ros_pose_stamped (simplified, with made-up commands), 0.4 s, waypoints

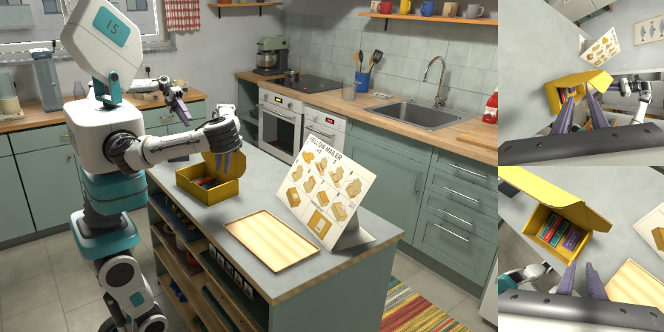R 422 -136 179, 7 27 -96, 54 -82 -20, 24. L 459 253 257, 6 -86 -51, 5 -51 86, 32. Base. Camera -203 -1300 808, 49 76 -43, 84 -54 0
right_pose: {position: {x: 0.4217, y: -0.1356, z: 0.1787}, orientation: {x: -0.952, y: -0.272, z: -0.072, w: 0.123}}
right_gripper: {position: 0.0240}
left_pose: {position: {x: 0.4585, y: 0.2530, z: 0.2566}, orientation: {x: 0.868, y: 0.037, z: 0.014, w: 0.495}}
left_gripper: {position: 0.0321}
base: {forward: 0.0000, left: 0.0000, turn_left: 0.000}

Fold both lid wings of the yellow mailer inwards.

right_pose: {position: {x: 0.4557, y: -0.1565, z: 0.2246}, orientation: {x: -0.851, y: -0.504, z: -0.074, w: 0.126}}
right_gripper: {position: 0.0298}
left_pose: {position: {x: 0.4610, y: 0.2425, z: 0.2516}, orientation: {x: 0.896, y: -0.275, z: 0.108, w: 0.332}}
base: {forward: -0.0001, left: 0.0000, turn_left: 0.000}
